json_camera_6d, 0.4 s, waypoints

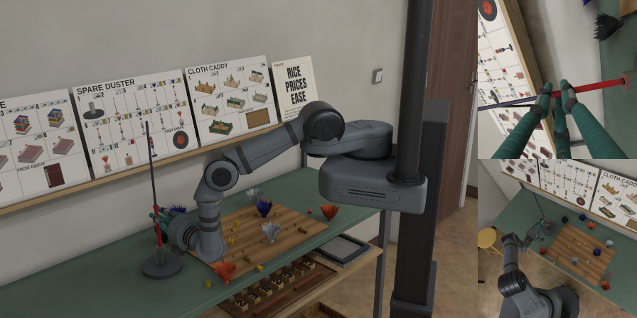R -267 181 1529, -64 -24 73, 42 69 59, 18. Base. Camera 888, -4 -94 -35
{"arm": {"position": [-0.267, 0.181, 1.529], "rotation": [0.644, -0.683, 0.343, 0.416, 0.690, 0.593], "gripper": 0.018}, "base": [0.000, 0.000, 0.000]}

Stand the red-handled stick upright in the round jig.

{"arm": {"position": [-0.266, 0.188, 1.532], "rotation": [0.644, -0.684, 0.344, 0.416, 0.690, 0.593], "gripper": 0.000}, "base": [0.000, 0.000, 0.000]}
